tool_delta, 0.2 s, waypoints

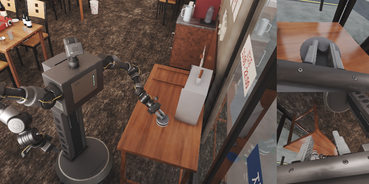R -379 1021 685, 25 90 37, -82 -1 57, 46. L 281 1281 1180, 71 30 -64, -67 0 -74, 24. Base. Camera 1411, 4 66 75, 100 -7 0

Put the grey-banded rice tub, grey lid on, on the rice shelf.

R501501500500500500500 L502414442511501497476 B500500500
